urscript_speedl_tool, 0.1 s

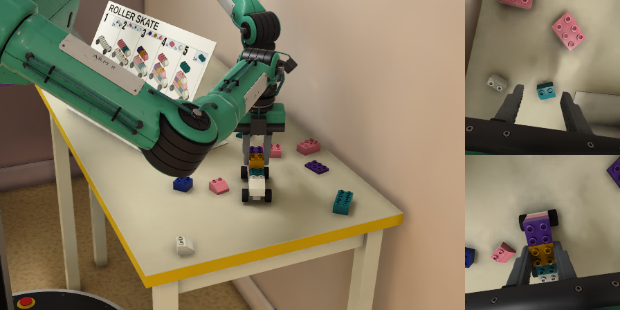R 70 732 1379, 1 100 0, 100 -1 2, 30. L 75 725 1611, -1 100 1, -78 0 -62, 54. Base. Camera 799, 1 47 89, 100 -3 0

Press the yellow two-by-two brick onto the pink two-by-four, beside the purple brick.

speedl(in_tool([-0.008, -0.001, -0.039, 0.00, 0.00, 0.00]), a=5) # right
rq_move(206) # right
speedl(in_tool([0.000, 0.000, 0.000, 0.00, 0.00, 0.00]), a=5) # left
rq_move(130) # left
set_base([0.000, 0.000, 0.00])
